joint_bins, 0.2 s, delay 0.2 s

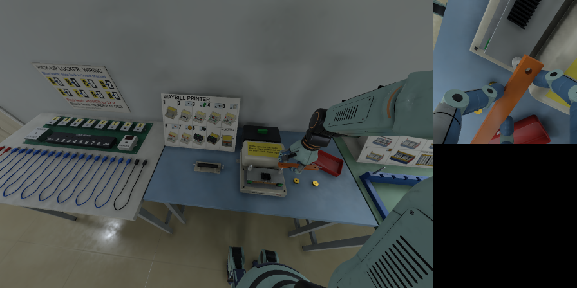R joints 11 11 117 3 43 -10, 387 -73 156, 0 1 -100, 100 -4 0, 49, tips 0 -9 146, 36 22 147, -38 26 148. Torso joints 250. Base. Camera 49 217 692, 63 6 -78, 9 -100 0

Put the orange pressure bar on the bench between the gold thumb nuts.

142 144 125 131 117 112 62 128 128 128 128 128 128 128 128 128 128 128 128 128
